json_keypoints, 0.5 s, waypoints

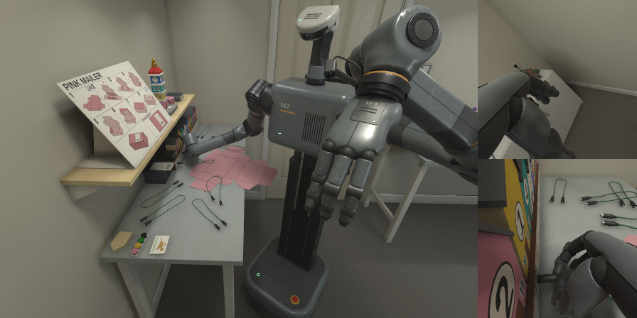R 69 -743 20, 20 -50 -84, -97 -21 -11, 0, tips 16 43 105, 25 57 109, 6 45 64, -14 43 57. L 554 241 525, 0 0 -100, -100 0 0, 96, tips 17 13 122, 29 -106 123, 6 -107 125, -18 -107 121. Base. Camera 871 301 743, -68 -53 -51, -61 79 0
{"right": {"points": [45.0, -683.0, 121.2, 78.7, -741.1, 21.3, 59.3, -745.3, 19.2], "thumb": [15.8, 42.5, 105.1], "index": [24.8, 56.8, 109.3], "middle": [5.6, 45.1, 63.7], "ring": [-13.5, 42.6, 56.7]}, "left": {"points": [554.1, 240.9, 644.9, 496.4, 240.9, 524.8, 612.4, 240.9, 525.1], "thumb": [16.8, 12.6, 122.0], "index": [29.1, -106.0, 123.5], "middle": [5.6, -106.9, 124.6], "ring": [-18.0, -107.0, 121.0]}, "base": [0.0, 0.0, 0.000]}

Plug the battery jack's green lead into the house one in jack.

{"right": {"points": [45.4, -681.9, 121.0, 80.3, -739.7, 21.3, 60.9, -744.3, 19.2], "thumb": [22.6, 65.7, 89.0], "index": [22.8, 28.7, 86.3], "middle": [5.6, 45.2, 63.7], "ring": [-13.4, 42.3, 56.9]}, "left": {"points": [555.8, 239.6, 644.0, 497.8, 239.7, 524.0, 613.8, 239.7, 524.0]}, "base": [0.0, 0.0, 0.001]}
